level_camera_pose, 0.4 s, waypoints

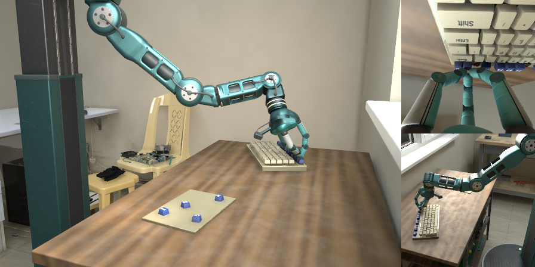R 320 268 1069, 52 85 0, 39 -24 89, 1, tips 0 -11 153, 10 6 152, -3 2 150. Base. Camera 319, 0 19 98, 100 0 0
R580567517552585500539476589001t500500500i500500500m500500500 B500500500

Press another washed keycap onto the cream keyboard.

R580569517551586500539476589000t500509495i489494494m506496496 B500500501
